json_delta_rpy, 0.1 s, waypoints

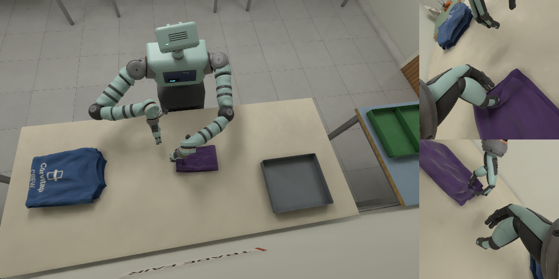R 436 -161 77, 0 0 -100, 100 0 0, 34, tips 13 16 105, 18 63 105, 4 63 105. L 561 -64 37, -2 20 -98, -6 98 20, 22, tips 12 -22 105, 17 -56 105, 4 -57 105. Base. Camera 955 -18 1202, -39 12 -92, 15 99 6

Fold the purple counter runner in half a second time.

{"right": {"position": {"x": 0.1, "y": 0.2, "z": 0.0}, "grip": 0.43, "thumb": {"thumb_x": -0.6, "thumb_y": 0.6, "thumb_z": 0.0}, "index": {"index_x": 0.0, "index_y": -0.4, "index_z": 0.0}, "middle": {"middle_x": 0.0, "middle_y": 0.1, "middle_z": 0.0}}, "left": {"position": {"x": 1.0, "y": -7.2, "z": -0.8}, "rotation": {"roll": -3.4, "pitch": -0.5, "yaw": -0.5}, "grip": 0.30, "thumb": {"thumb_x": 0.1, "thumb_y": 0.9, "thumb_z": 0.0}, "index": {"index_x": 0.0, "index_y": -1.5, "index_z": 0.0}, "middle": {"middle_x": 0.0, "middle_y": -0.3, "middle_z": 0.0}}, "base": {"forward": 0.0, "left": -0.8, "turn_left": 0.0}}
